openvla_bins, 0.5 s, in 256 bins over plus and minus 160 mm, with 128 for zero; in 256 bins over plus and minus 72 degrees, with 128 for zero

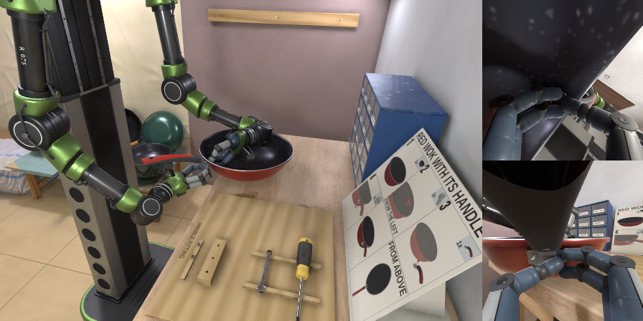R -102 22 974, 88 -43 20, 38 38 -84, 0, tips 0 -8 130, 12 8 131, -12 2 128. L -101 9 976, -75 61 -24, -5 -42 -91, 0, tips 0 7 129, 12 -9 131, -12 -3 128. Base. Camera 1439, 2 -87 -49

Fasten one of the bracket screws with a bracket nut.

128 128 128 128 128 128 0 128 128 128 128 128 128 128 128 128 128 127 128 132 125 129 5 128 136 131 128 117 132 128 124 128 128 128 128
